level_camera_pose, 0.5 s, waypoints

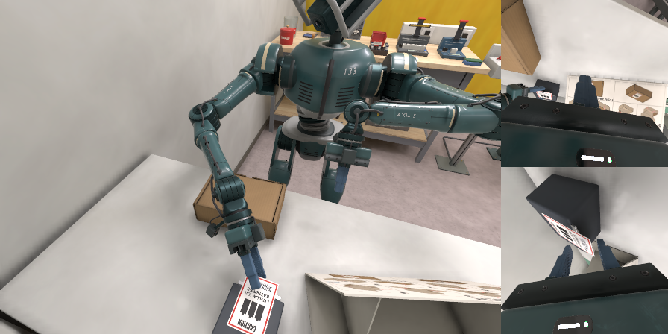R 16 543 238, 32 58 -75, 26 71 66, 47. L 248 489 466, -14 87 -48, 96 1 -27, 0. Base. Camera 628, 0 66 75, 100 0 0
R504636310532558425526571566047 L562622367486587452596501473000 B500500500

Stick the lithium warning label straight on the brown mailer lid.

R505636308532557425526571565040
